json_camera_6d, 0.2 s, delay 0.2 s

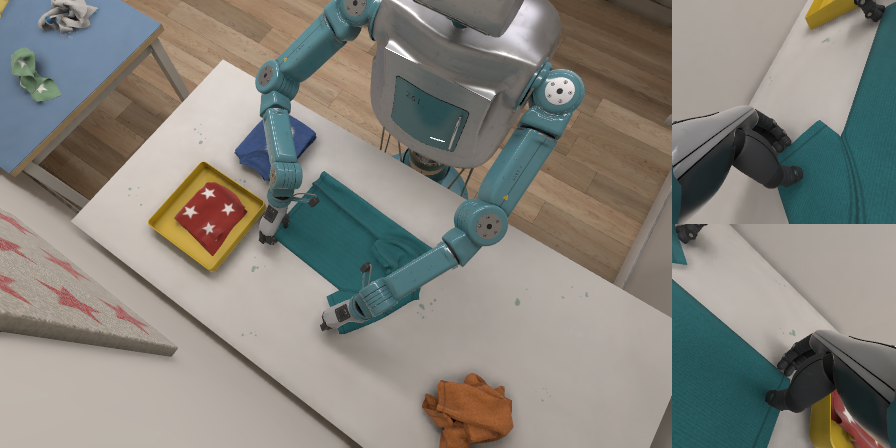R -163 24 1257, 9 29 95, -64 75 -17, 35, tips 15 22 124, 21 72 125, 4 72 125. L 14 250 1165, 11 32 94, 93 -36 2, 35, tips 15 -22 125, 21 -72 126, 4 -72 125. Base. Camera 1196, -5 -34 -94
{"right": {"position": [-0.163, 0.024, 1.257], "rotation": [0.764, 0.594, -0.253, -0.639, 0.750, -0.171], "gripper": 0.035, "thumb": [0.015, 0.022, 0.124], "index": [0.021, 0.072, 0.125], "middle": [0.004, 0.072, 0.125]}, "left": {"position": [0.014, 0.250, 1.165], "rotation": [-0.346, -0.877, 0.334, 0.932, -0.361, 0.016], "gripper": 0.035, "thumb": [0.015, -0.022, 0.125], "index": [0.021, -0.072, 0.126], "middle": [0.004, -0.072, 0.125]}, "base": [0.000, 0.000, 0.000]}

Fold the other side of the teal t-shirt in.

{"right": {"position": [-0.161, 0.021, 1.259], "rotation": [0.764, 0.593, -0.253, -0.639, 0.750, -0.171], "gripper": 0.000, "thumb": [0.018, 0.054, 0.114], "index": [0.020, 0.052, 0.120], "middle": [0.004, 0.060, 0.122]}, "left": {"position": [0.018, 0.249, 1.168], "rotation": [-0.345, -0.877, 0.334, 0.932, -0.361, 0.015], "gripper": 0.000, "thumb": [0.018, -0.052, 0.116], "index": [0.020, -0.052, 0.120], "middle": [0.004, -0.061, 0.122]}, "base": [0.000, 0.000, 0.000]}
